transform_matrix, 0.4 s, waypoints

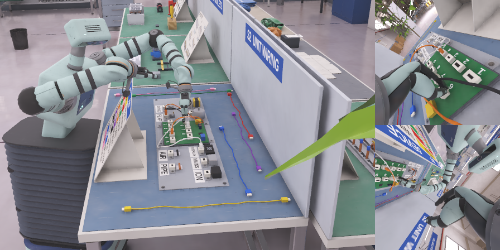R 510 -232 1151, 77 56 -31, -59 80 -4, 20, tips 13 17 104, 13 62 105, 6 37 63. L 567 67 851, 0 0 -100, -25 97 0, 7, tips 13 -26 104, 13 -54 105, 6 -38 54. Base. Camera 907 -1742 1660, -16 89 -42, 99 17 -2
right matrix: -0.224 -0.595 0.772 0.510 -0.217 0.803 0.555 -0.232 -0.950 -0.044 -0.309 1.151; gripper: 0.020; thumb: 0.013 0.017 0.104; index: 0.013 0.062 0.105; middle: 0.006 0.037 0.063
left matrix: -0.967 -0.253 -0.003 0.567 -0.253 0.967 0.003 0.067 0.002 0.004 -1.000 0.851; gripper: 0.007; thumb: 0.013 -0.026 0.104; index: 0.013 -0.054 0.105; middle: 0.006 -0.038 0.054
base: 0.000 0.000 0.000

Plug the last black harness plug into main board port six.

right matrix: -0.224 -0.595 0.772 0.510 -0.218 0.803 0.555 -0.232 -0.950 -0.044 -0.309 1.151
left matrix: -0.967 -0.253 -0.001 0.574 -0.253 0.967 0.004 0.068 0.000 0.004 -1.000 0.852; gripper: 0.000; thumb: 0.013 -0.033 0.102; index: 0.014 -0.047 0.104; middle: 0.006 -0.037 0.053
